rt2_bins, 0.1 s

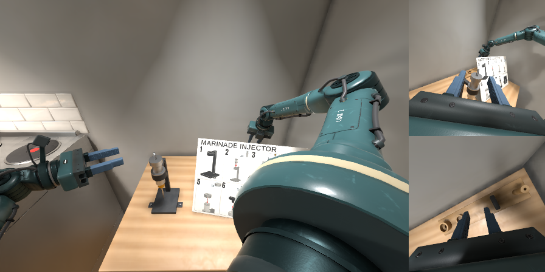R 327 -737 912, 28 -24 -93, -88 -44 -15, 33. L 507 -160 1070, -21 -97 -9, -98 21 1, 50. Base. Head -49 32. Camera 88 -68 1352, 56 -64 -52, -75 -66 0

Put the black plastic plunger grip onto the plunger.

0 121 125 117 124 131 137 178 128 128 128 128 128 128 139 128 128 128 128 128
